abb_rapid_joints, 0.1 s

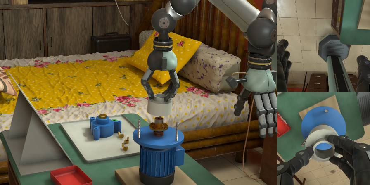R joints 132 12 -125 84 -72 43 -7, 579 -100 323, 0 -1 -100, -96 29 -1, 37, tips 0 -28 144, 23 16 145, 0 27 147, -23 17 145. L joints 146 38 -125 118 -74 39 -108, 449 213 338, 0 0 -100, 0 -100 0, 126, tips 0 76 145, 23 -74 147, 0 -74 147, -23 -74 147. Torso joints 689. Base. Camera 1162 1165 781, -36 -88 -31, -93 37 2
T_ROB_R: MoveAbsJ [131.9,12.1,-125.0,83.7,-71.5,42.5,-7.3], vmax, fine, tool0;
T_ROB_R: g_MoveTo 37.0;
T_ROB_R: Set_thumb [0.0,-27.8,144.1];
T_ROB_R: Set_index [23.0,15.7,144.8];
T_ROB_R: Set_middle [0.0,26.9,147.2];
T_ROB_R: Set_ring [-23.0,16.7,144.7];
T_ROB_L: MoveAbsJ [146.4,38.3,-125.0,118.1,-74.0,38.8,-108.2], vmax, fine, tool0;
T_ROB_L: g_MoveTo 126.1;
T_ROB_L: Set_thumb [0.0,75.7,144.9];
T_ROB_L: Set_index [23.0,-74.0,146.6];
T_ROB_L: Set_middle [0.0,-74.0,146.6];
T_ROB_L: Set_ring [-23.0,-74.0,146.6];
Set_torso [688.7];
Set_base [0.0,0.0,0.0];

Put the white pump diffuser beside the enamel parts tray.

T_ROB_R: MoveAbsJ [132.1,12.5,-125.1,83.9,-71.8,42.6,-7.4], vmax, fine, tool0;
T_ROB_R: g_MoveTo 22.5;
T_ROB_R: Set_thumb [0.0,-13.7,140.1];
T_ROB_R: Set_index [23.0,13.2,144.1];
T_ROB_R: Set_middle [0.0,10.3,143.0];
T_ROB_R: Set_ring [-23.0,13.9,144.0];
T_ROB_L: MoveAbsJ [146.5,38.3,-125.0,118.2,-74.0,38.8,-108.1], vmax, fine, tool0;
Set_base [0.1,0.0,0.0];
